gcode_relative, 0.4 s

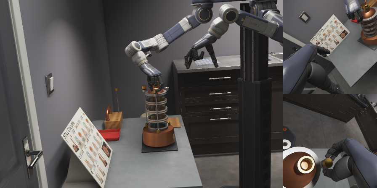R 515 -124 332, 0 0 -100, -33 94 0, 24, tips 15 27 124, 24 66 125, 6 67 126, -10 40 66, -22 39 59. L 514 229 491, 0 0 -100, -64 77 0, 96, tips 15 12 123, 24 -106 124, 6 -106 125, -10 -41 66, -21 -39 60. Base. Camera 1533 1309 753, -53 -81 -24, -83 56 -8

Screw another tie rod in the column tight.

T1 G91 G1 X0.1 Y0.4 Z-1.4 A0.1 B0.1 C5.8 S6.8
T1 M100 (thumb) 1.8 18.3 -5.0
T1 M100 (index) -1.1 -11.7 -2.8
T1 M100 (middle) 0.2 -10.6 -3.4
T1 M100 (ring) 0.3 0.0 -1.5
T1 M100 (little) 0.7 0.1 -1.3
T2 G91 G1 X-0.2 Y0.6 Z0.0
